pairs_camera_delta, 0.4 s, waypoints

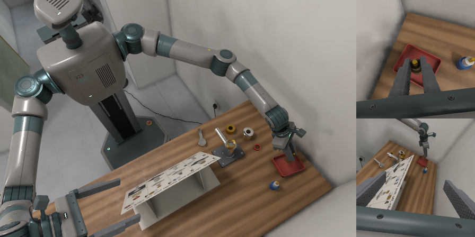R -151 231 615, 81 -15 57, 56 49 -67, 128. L 518 169 981, 52 68 52, -57 73 -38, 20. Base. Camera 1078, -8 -51 -86

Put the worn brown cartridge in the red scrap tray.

R: position x=+0 y=+0 z=+0 rotation rx=+0.0 ry=+0.1 rz=+0.0 | L: position x=+0 y=+1 z=+3 rotation rx=+0.0 ry=+0.1 rz=+0.0 grip=-20 | base forward=+0 left=-1 turn_left=+0.0
